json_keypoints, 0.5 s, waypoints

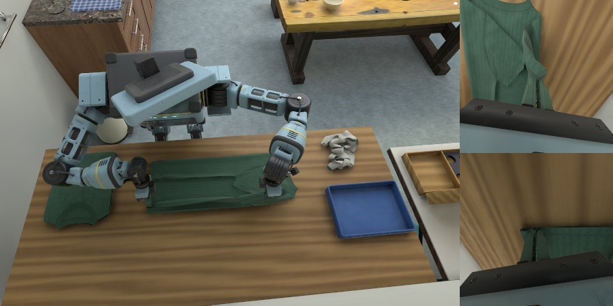R 439 -99 27, 38 0 -93, -93 0 -38, 4. L 486 411 174, -1 0 -100, 100 -1 -1, 4. Base. Camera 858 216 1172, -49 5 -87, 9 100 1
{"right": {"points": [393.6, -98.7, 137.7, 450.2, -98.7, 31.1, 427.6, -98.7, 21.9]}, "left": {"points": [487.4, 411.7, 294.1, 498.2, 411.1, 174.0, 473.9, 411.2, 174.3]}, "base": [0.0, 0.0, 0.000]}

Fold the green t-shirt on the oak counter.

{"right": {"points": [393.5, -98.8, 137.3, 448.0, -98.8, 29.9, 429.5, -98.7, 22.4]}, "left": {"points": [485.4, 411.0, 288.8, 494.7, 410.6, 168.7, 474.7, 410.8, 168.8]}, "base": [-0.1, 0.0, 0.000]}
